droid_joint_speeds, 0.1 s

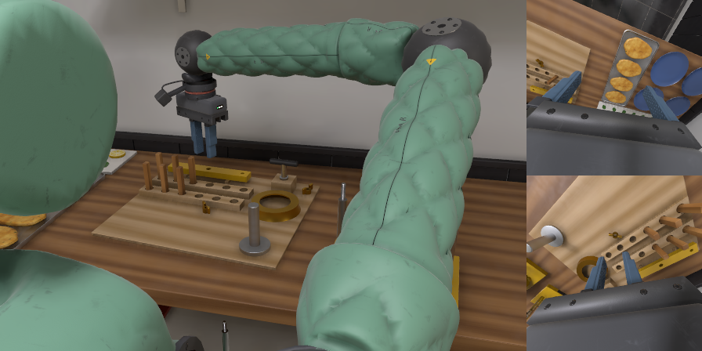R joints 111 20 -105 87 -70 84 -84, 826 35 161, -1 -1 -100, 55 84 -1, 30. L joints 117 61 -92 105 108 -107 47, 697 377 316, 0 0 -100, 0 100 0, 110. Torso joints 550. Camera -158 -247 582, 89 14 -43, 15 -99 -2

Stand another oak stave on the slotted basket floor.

[-0.15, -0.40, 0.06, -0.54, -0.04, 0.04, -1.07, 0.73, 0.00, 0.00, 0.00, 0.00, 0.00, 0.00, 0.00, 0.00, -0.002]
